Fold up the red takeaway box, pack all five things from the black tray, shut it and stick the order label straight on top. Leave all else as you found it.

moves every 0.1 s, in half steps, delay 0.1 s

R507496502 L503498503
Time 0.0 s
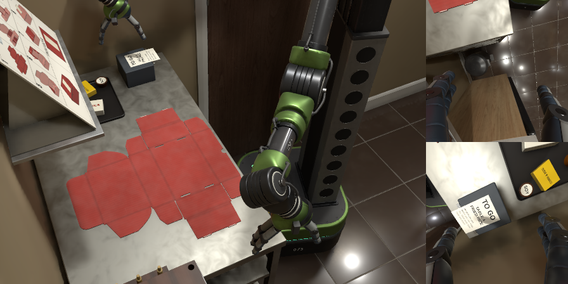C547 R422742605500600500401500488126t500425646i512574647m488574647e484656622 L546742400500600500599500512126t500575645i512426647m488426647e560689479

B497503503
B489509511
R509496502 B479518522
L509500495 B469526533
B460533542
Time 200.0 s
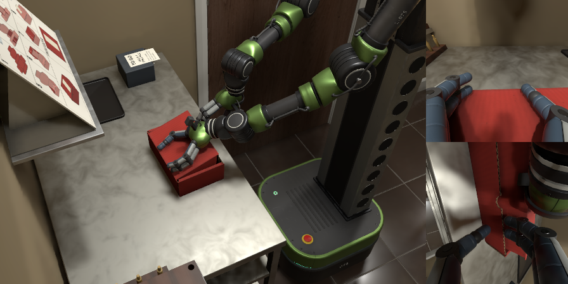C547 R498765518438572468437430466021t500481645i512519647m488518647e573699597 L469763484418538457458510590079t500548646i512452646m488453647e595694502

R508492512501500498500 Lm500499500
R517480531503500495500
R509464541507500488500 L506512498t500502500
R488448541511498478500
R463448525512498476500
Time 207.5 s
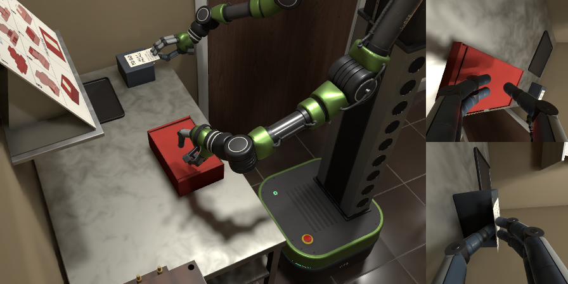C547 R450766614410509457492400496000t500491646i512506647m488506647e568699611 L484750479452577541443437552020t500519645i512482647m488482647e593691487

R523468508t500507496i500494496m500491496
R525458508t500510495i500491496m500490496
R521446509i500493497m500491496
R516438506
R509434504
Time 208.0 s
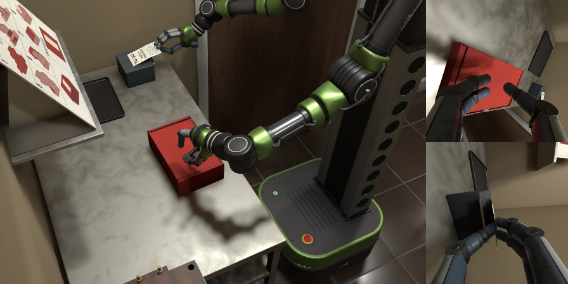C547 R453758616410509457492400496000t500492645i512505646m488504646e574700609 L484750479452577541443437552020t500519645i512482647m488482647e593691487

R509438502t500510495
R505454503
hold
hold
hold
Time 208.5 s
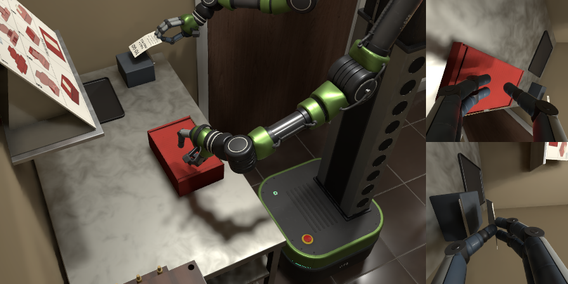C547 R454748617410509457492400496000t500492645i512505646m488504646e579700607 L484750479452577541443437552020t500519645i512482647m488482647e593691487

hold
hold
hold
hold
R502498501
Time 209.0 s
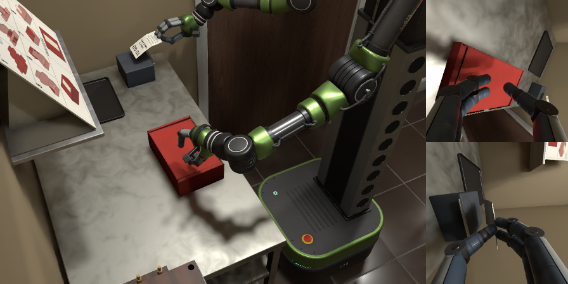C547 R454748617410509457492400496000t500492645i512505646m488504646e579700607 L484750479452577541443437552020t500519645i512482647m488482647e593691487

hold
hold
R517498458
R531496417
R543498385500498500500
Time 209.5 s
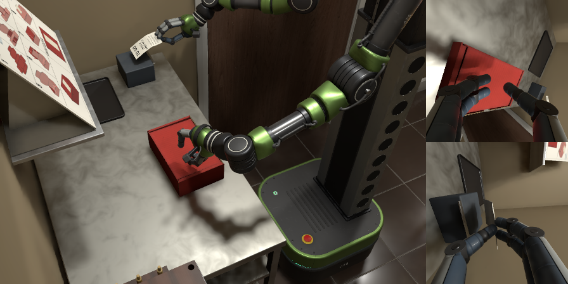C547 R455748614410509457492400496000t500492645i512505646m488504646e580700606 L484750479452578541443437552020t500519645i512482647m488482647e593691487

R546496380
R546496380
R546496380500498500500
R544496380
R544498380500496500500
